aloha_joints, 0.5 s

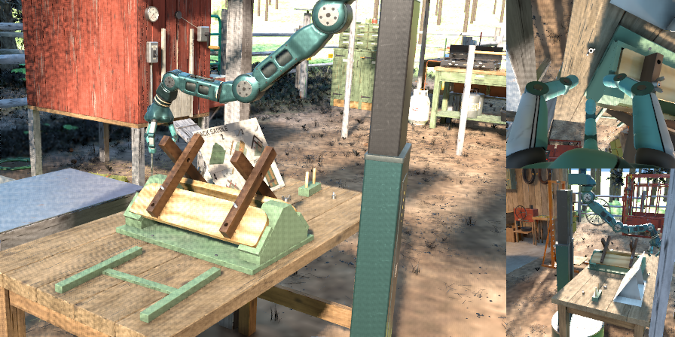R joints 0 42 57 -5 -66 -152, 649 23 197, -6 22 -97, -91 38 14, 46, tips 0 -31 153, 27 16 152, -27 16 153. Torso joints 799. Base. Camera -315 1778 641, 32 -91 -25, -94 -34 4
[0.000, 0.730, 0.993, -0.088, -1.148, -2.656, 0.31, 0.000, -0.031, 0.153, 0.027, 0.016, 0.152, -0.027, 0.016, 0.153, 0.799, 0.000, 0.000, 0.000]

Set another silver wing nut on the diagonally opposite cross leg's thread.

[0.004, 0.742, 0.947, -0.063, -1.076, -2.722, 0.31, 0.000, -0.031, 0.153, 0.028, 0.016, 0.152, -0.028, 0.016, 0.153, 0.799, 0.000, 0.000, 0.000]
